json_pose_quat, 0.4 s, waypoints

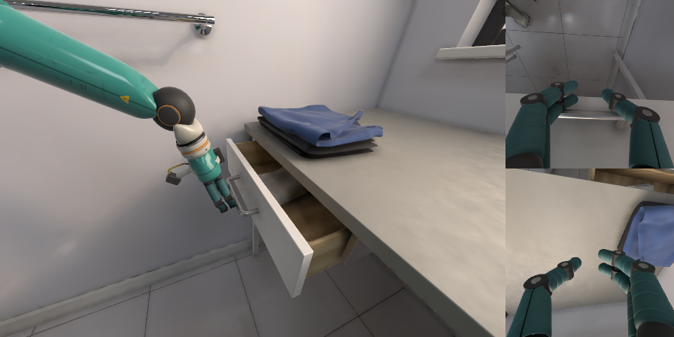R 432 -193 1015, 23 -2 -97, 71 69 15, 24, tips 0 -21 145, 12 20 146, -12 20 146. L 489 171 692, 18 -25 -95, 81 58 0, 34, tips 0 26 146, 12 -25 147, -12 -25 146. Base. Head 14 32. Camera 189 22 981, 83 21 -52, 25 -97 0
{"right": {"position": [0.432, -0.193, 1.015], "rotation": [0.108, 0.392, 0.913, 0.037], "gripper": 0.024, "thumb": [0.000, -0.021, 0.145], "index": [0.012, 0.020, 0.146], "middle": [-0.012, 0.020, 0.146]}, "left": {"position": [0.489, 0.171, 0.692], "rotation": [0.139, 0.451, 0.879, -0.071], "gripper": 0.034, "thumb": [0.000, 0.026, 0.146], "index": [0.012, -0.025, 0.147], "middle": [-0.012, -0.025, 0.146]}, "base": [0.000, 0.000, 0.000], "head": [0.250, 0.550]}

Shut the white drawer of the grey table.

{"right": {"position": [0.433, -0.194, 1.014], "rotation": [0.107, 0.392, 0.913, 0.035], "index": [0.012, 0.021, 0.146]}, "left": {"position": [0.511, 0.142, 0.694], "rotation": [0.146, 0.447, 0.879, -0.074], "middle": [-0.012, -0.023, 0.147]}, "head": [0.252, 0.549]}
